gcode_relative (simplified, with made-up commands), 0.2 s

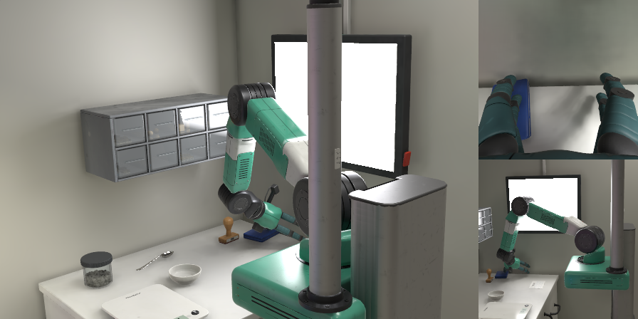R 538 -355 903, 2 -82 -57, -100 -1 -2, 126, tips 18 -74 147, 18 74 147, -18 74 147, -18 -73 147. Camera -680 848 1530, 74 -62 -23, -65 -76 -4

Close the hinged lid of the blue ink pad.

G91 G1 X6.8 Y7.5 Z18.9 A2.0 B-3.3 C0.9 S126.1
M100 (ring) 0.0 -1.2 -1.9
